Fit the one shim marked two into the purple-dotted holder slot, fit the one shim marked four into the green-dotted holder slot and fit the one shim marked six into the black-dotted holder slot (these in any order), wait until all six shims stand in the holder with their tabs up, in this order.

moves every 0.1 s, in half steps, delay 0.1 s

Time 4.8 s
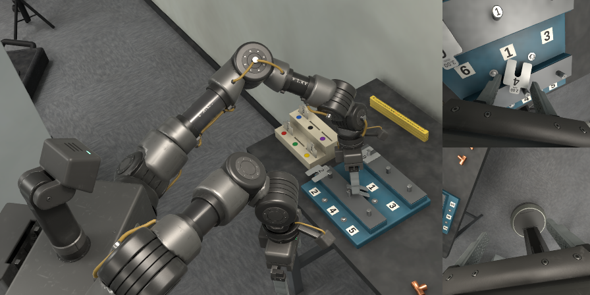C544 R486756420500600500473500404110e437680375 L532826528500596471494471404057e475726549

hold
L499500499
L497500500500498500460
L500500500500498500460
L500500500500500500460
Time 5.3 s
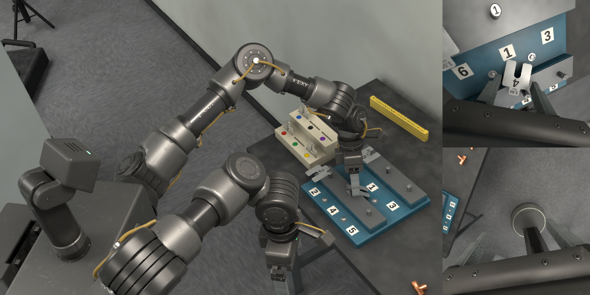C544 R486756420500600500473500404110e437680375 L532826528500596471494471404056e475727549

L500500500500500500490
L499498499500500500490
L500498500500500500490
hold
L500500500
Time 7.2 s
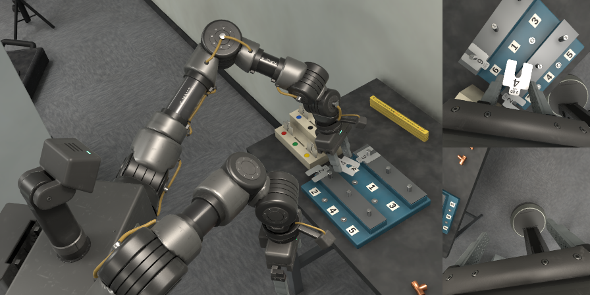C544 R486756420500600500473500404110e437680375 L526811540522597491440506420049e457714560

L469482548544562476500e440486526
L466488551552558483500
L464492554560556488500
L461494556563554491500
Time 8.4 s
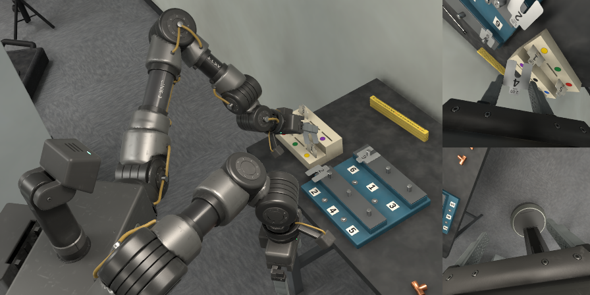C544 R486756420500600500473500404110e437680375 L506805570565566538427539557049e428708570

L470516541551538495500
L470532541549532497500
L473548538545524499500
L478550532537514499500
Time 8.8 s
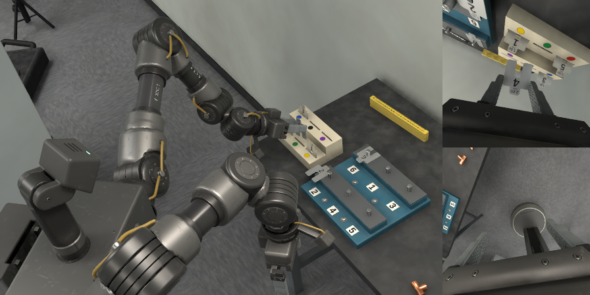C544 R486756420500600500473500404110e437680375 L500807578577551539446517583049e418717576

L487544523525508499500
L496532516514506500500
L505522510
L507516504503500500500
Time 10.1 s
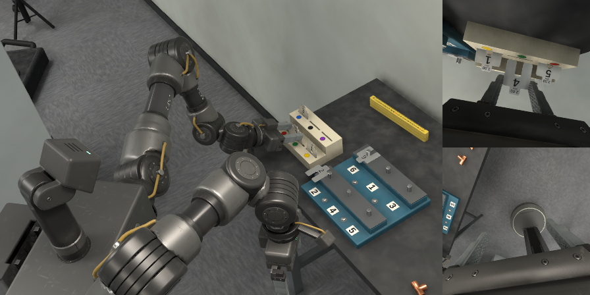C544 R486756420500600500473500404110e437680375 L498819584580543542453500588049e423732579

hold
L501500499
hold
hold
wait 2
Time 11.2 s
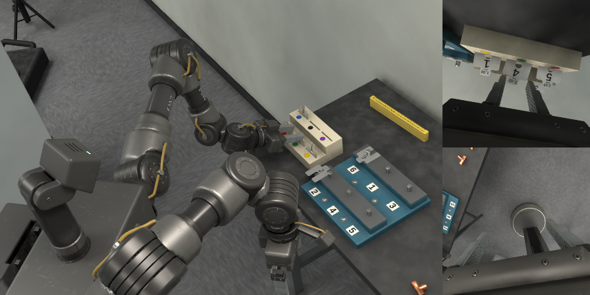C544 R486756420500600500473500404110e437680375 L499820584580543542454499589039e424734579

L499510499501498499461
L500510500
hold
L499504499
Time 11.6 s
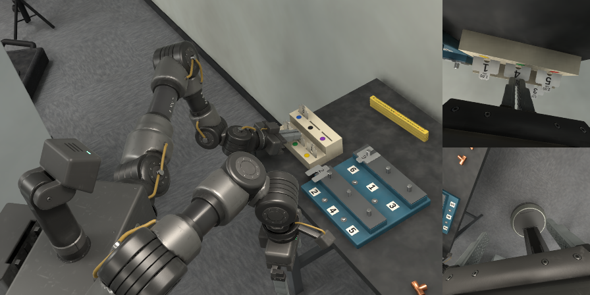C544 R486756420500600500473500404110e437680375 L499822584580542543453499588000e425736579

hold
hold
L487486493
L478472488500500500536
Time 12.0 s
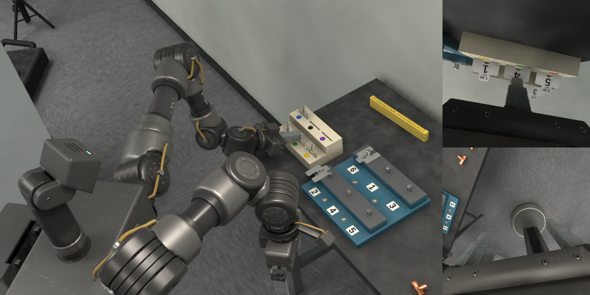C544 R486756420500600500473500404110e437680375 L499823584580542543453499588000e425737579

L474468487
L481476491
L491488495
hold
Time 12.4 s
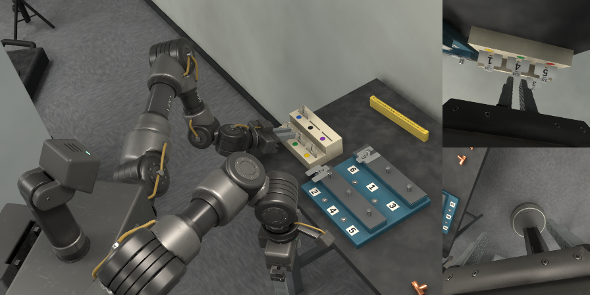C544 R486756420500600500473500404110e437680375 L494817582580542543453499588020e423733579

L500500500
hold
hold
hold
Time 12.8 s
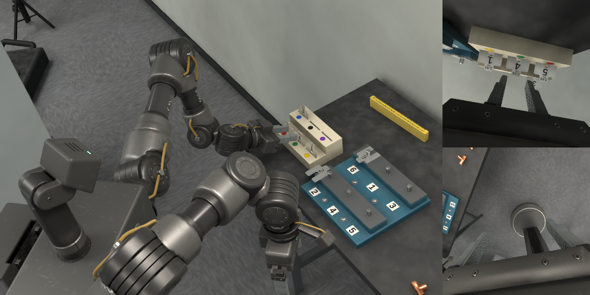C544 R486756420500600500473500404110e437680375 L494817582580542543453499588036e423733579

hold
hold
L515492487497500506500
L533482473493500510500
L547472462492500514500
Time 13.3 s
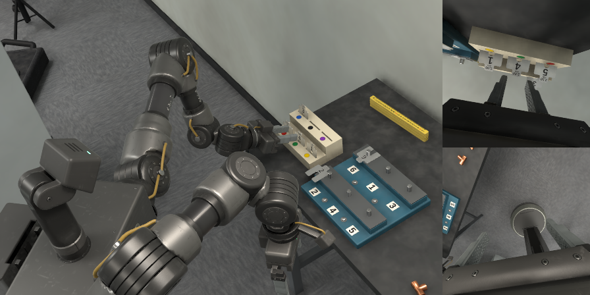C544 R486756420500600500473500404110e437680375 L495817581579543543453499588036e423732579

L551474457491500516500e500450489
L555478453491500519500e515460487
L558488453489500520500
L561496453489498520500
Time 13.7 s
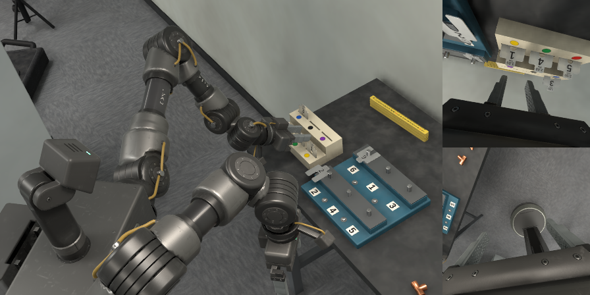C544 R486756420500600500473500404110e437680375 L505812573575553540453500588036e423723577

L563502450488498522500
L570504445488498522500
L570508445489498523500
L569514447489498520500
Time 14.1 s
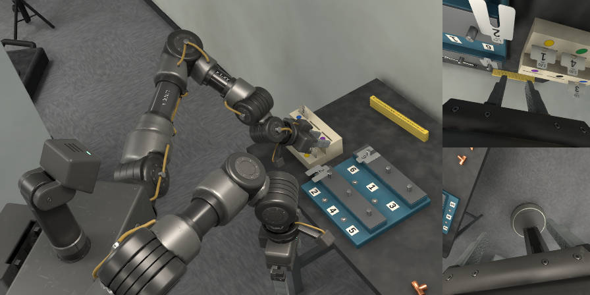C544 R486756420500600500473500404110e437680375 L518812563567565536452501588036e432732577

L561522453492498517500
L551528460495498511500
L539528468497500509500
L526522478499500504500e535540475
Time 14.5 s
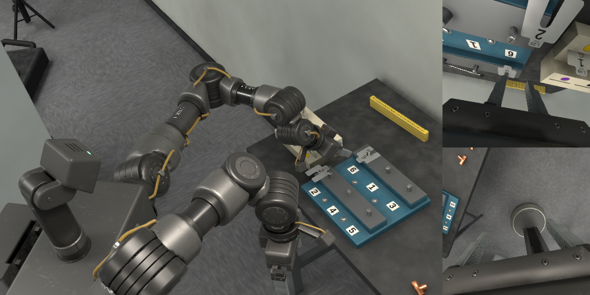C544 R486756420500600500473500404110e437680375 L530816554558575532451501587036e445758573

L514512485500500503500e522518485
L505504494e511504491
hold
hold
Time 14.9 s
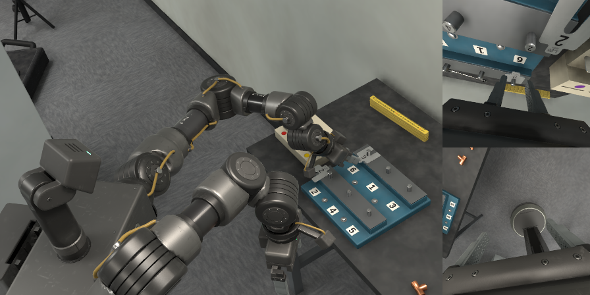C544 R486756420500600500473500404110e437680375 L534819551556577532451500587036e450764570

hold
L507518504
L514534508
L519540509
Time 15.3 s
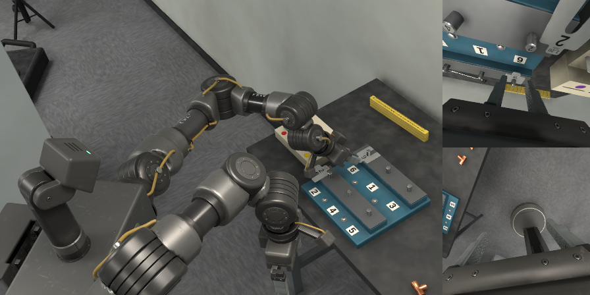C544 R486756420500600500473500404110e437680375 L535820551556576532451500587036e450764570

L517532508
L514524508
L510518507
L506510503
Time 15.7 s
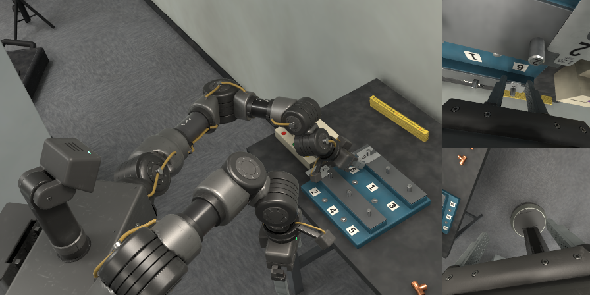C544 R486756420500600500473500404110e437680375 L538827553556577532451500587036e450767569

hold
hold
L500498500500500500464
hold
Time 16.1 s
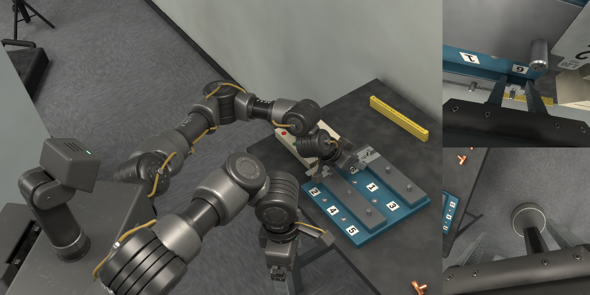C544 R486756420500600500473500404110e437680375 L539828553556576532451500587036e450768569

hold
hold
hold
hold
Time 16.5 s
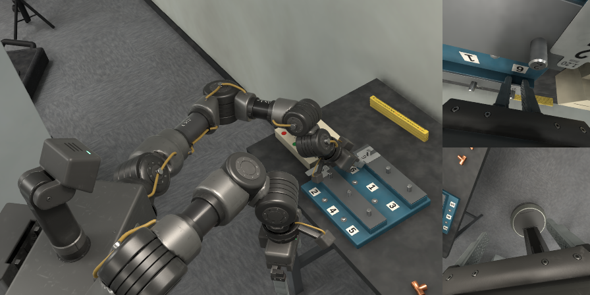C544 R486756420500600500473500404110e437680375 L539828554556577532451500587019e450768569

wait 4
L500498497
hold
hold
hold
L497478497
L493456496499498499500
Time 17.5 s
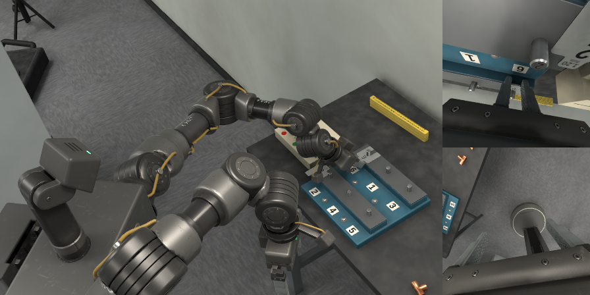C544 R486756420500600500473500404110e437680375 L539828553556577532451500587019e450768569

L489444500491488495500
L486450509481476488500
L481458520468458478500
L478464526458444472500
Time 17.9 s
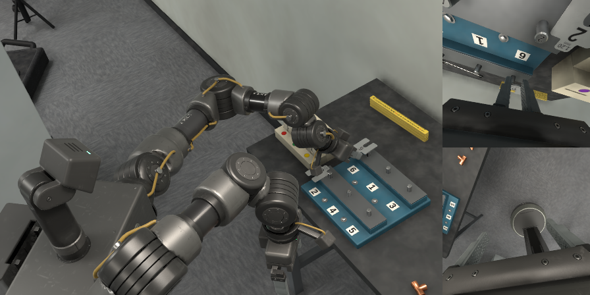C544 R486756420500600500473500404110e437680375 L537818554557576531442510581019e450764570

L477464530454438470500
L477464530451436470500
L477462530451436468500
L475466529451436468500
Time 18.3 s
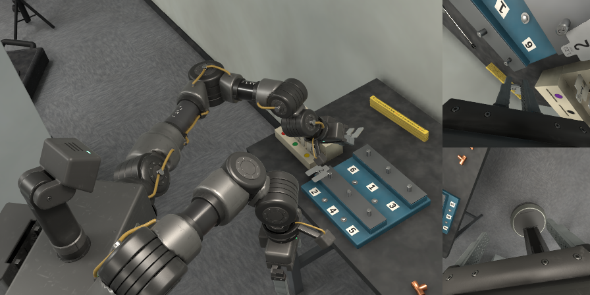C544 R486756420500600500473500404110e437680375 L532812560559574532421544542019e443754574

L474470531449436469500
L476474532448438468500
L474480533447440466500
L473482535447440466500e455430504
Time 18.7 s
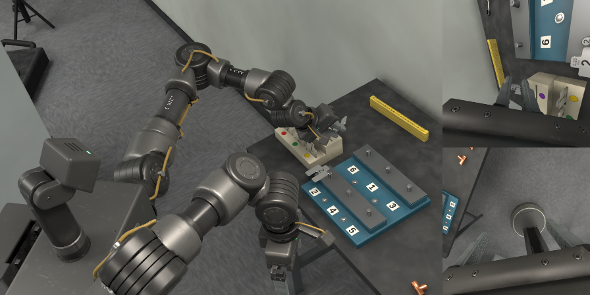C544 R486756420500600500473500404110e437680375 L528806566561572533427567489019e437740577

L471484536445440468500
L471482536447442466500
L473484538447440466500
L471484536447440466500
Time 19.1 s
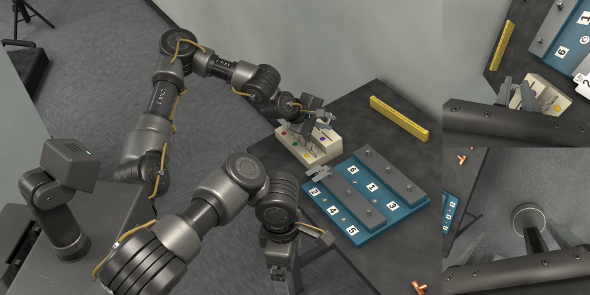C544 R486756420500600500473500404110e437680375 L522803573564569533458568440019e428728577

L473484535445440468500
L471484536447440466500
L471484536447440466500
L471486536448442468500
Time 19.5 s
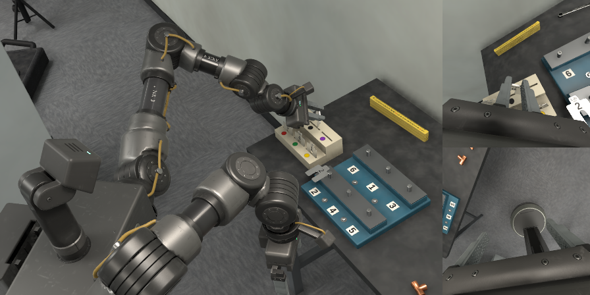C544 R486756420500600500473500404110e437680375 L517800580566567535503544410019e421722577

L471498536451446470500
L474512536457454473500
L480524530467464477500
L487526526475474482500
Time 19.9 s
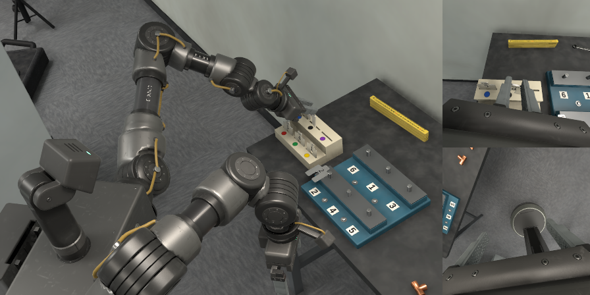C544 R486756420500600500473500404110e437680375 L512801587567565537540510409019e414720577

L496524516487486491500
L505520510494494497500
hold
L503504500
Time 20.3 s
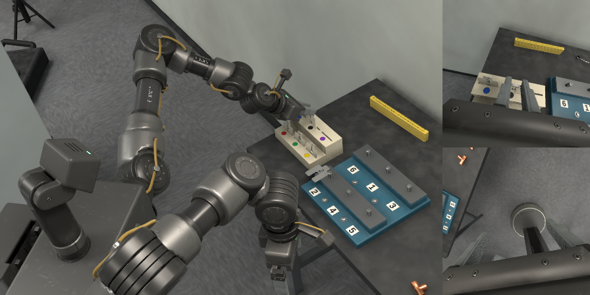C544 R486756420500600500473500404110e437680375 L511805591567564537549500413019e414723578

hold
hold
L500500500
L503504503
L507506504
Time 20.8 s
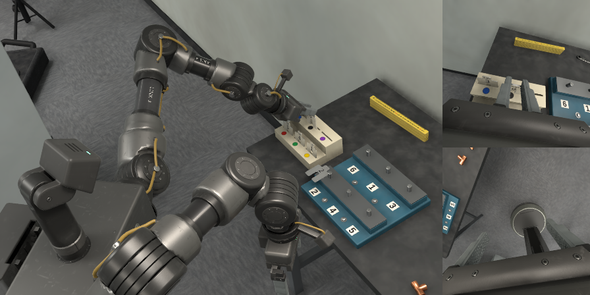C544 R486756420500600500473500404110e437680375 L511806591567564537549500413019e414723578

L507506504
L507504504
L504504504
L504502501
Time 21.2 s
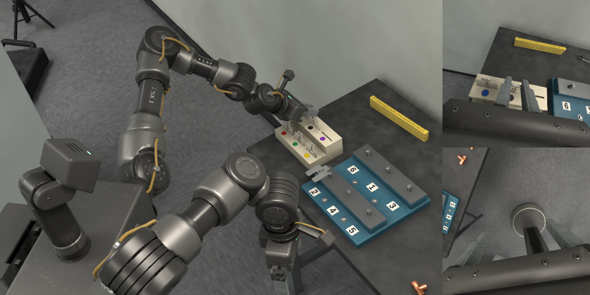C544 R486756420500600500473500404110e437680375 L513807592567564537549500413019e415724578

L503502500
L503500500
L501502501
L500504500
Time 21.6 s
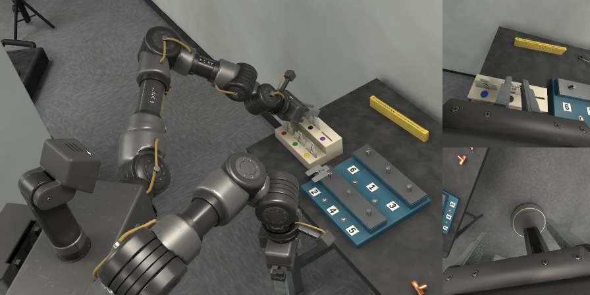C544 R486756420500600500473500404110e437680375 L513808592567564537549500413019e416725578

L499508499
L499510499
L499512499
L500512500
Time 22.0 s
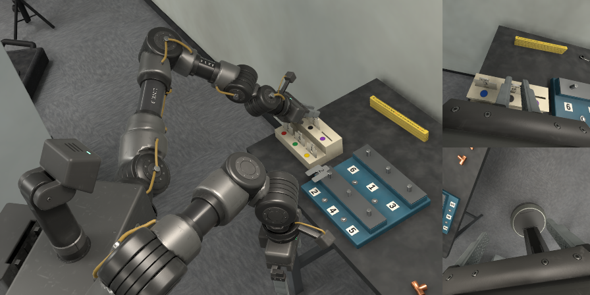C544 R486756420500600500473500404110e437680375 L513809592567564537549500413019e417726579

L500512500499500501500
L500512500
L499512499
L499512499
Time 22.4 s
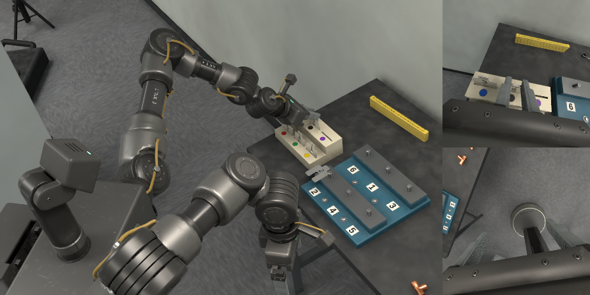C544 R486756420500600500473500404110e437680375 L513812592566565537549500413019e418727579

hold
hold
L499500499
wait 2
L500500500501500501517
hold
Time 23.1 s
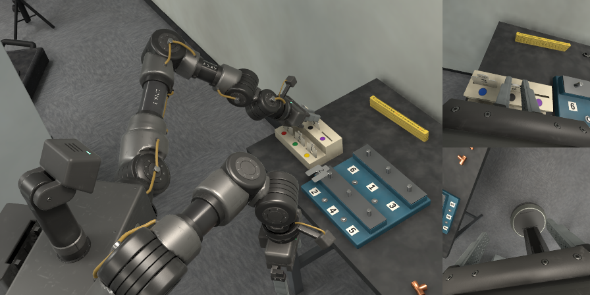C544 R486756420500600500473500404110e437680375 L513813592566565537549500413019e418728579

hold
hold
hold
hold
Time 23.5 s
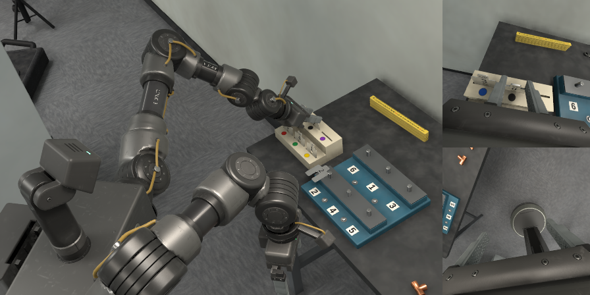C544 R486756420500600500473500404110e437680375 L513813592566565537549501413036e418728579

L497494497
L488478492
L480466489
L480464489
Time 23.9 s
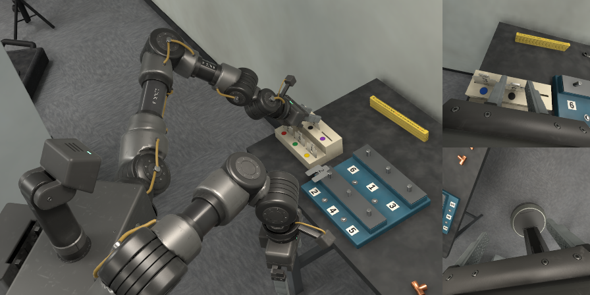C544 R486756420500600500473500404110e437680375 L512811591566565537549501413036e418727579

L486474492
L493488496
L499496499
hold
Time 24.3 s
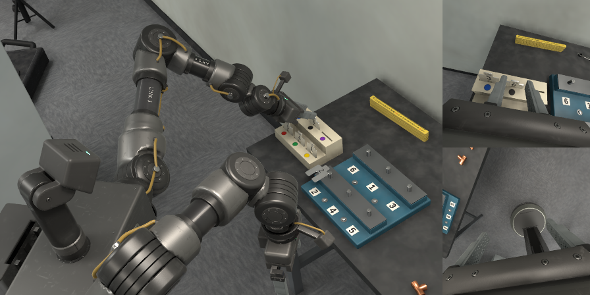C544 R486756420500600500473500404110e437680375 L510807590566565537549501413036e414723578

hold
L500498494507512507503
L498498490518526516508
L498498484529542527500
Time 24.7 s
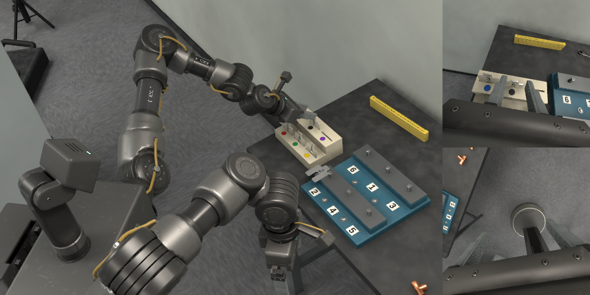C544 R486756420500600500473500404110e437680375 L510807589566566536545504411041e414722578

L499498480538554533506
L499498477541560535500
L498498479542562537506
L497496480542562540500
